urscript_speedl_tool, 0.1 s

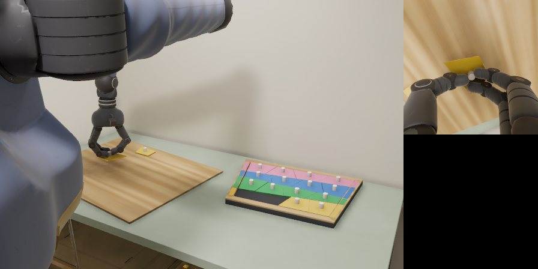R -335 541 1328, -4 100 -2, -92 -4 -38, 1, tips 0 -14 158, 15 14 161, -15 5 157. Base. Camera 600, 0 33 94, 100 0 0

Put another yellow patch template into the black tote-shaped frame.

speedl(in_tool([0.220, -0.196, -0.005, -0.01, 0.00, -0.07]), a=5)
rq_move(255)
set_thumb([0.000, 0.000, 0.000])
set_index([0.000, 0.000, 0.000])
set_middle([0.000, 0.000, 0.000])
set_base([0.000, 0.000, 0.00])
